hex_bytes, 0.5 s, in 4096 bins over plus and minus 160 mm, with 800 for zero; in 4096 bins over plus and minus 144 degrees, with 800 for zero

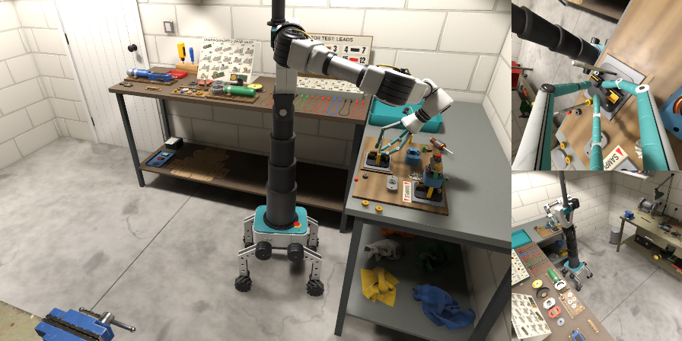R 526 733 1277, -55 81 21, 75 59 -29, 24, tips 0 -18 199, 16 10 199, -16 9 199. Base. Camera 1658, -1 54 84, 100 2 0

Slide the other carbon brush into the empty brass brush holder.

80C853871800800800DC3800800800800800800800800800800800800
